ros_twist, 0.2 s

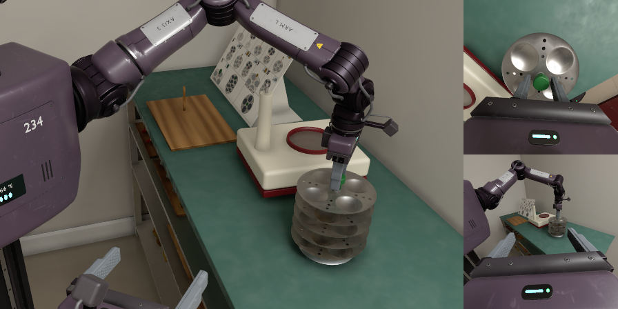R 472 -49 368, -26 96 -9, 96 27 2, 110. L 470 537 193, 1 0 -100, 21 -98 1, 42. Base. Camera 814 -402 837, -47 71 -52, 82 58 4

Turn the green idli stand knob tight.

right_twist: {linear: {x: -0.001, y: 0.002, z: 0.000}, angular: {x: 0.00, y: 0.00, z: 0.00}}
right_gripper: {position: 0.110}
left_twist: {linear: {x: 0.002, y: 0.000, z: 0.004}, angular: {x: 0.00, y: 0.00, z: 1.98}}
left_gripper: {position: 0.042}
cmd_vel: {linear: {x: 0.000, y: 0.000}, angular: {z: 0.00}}
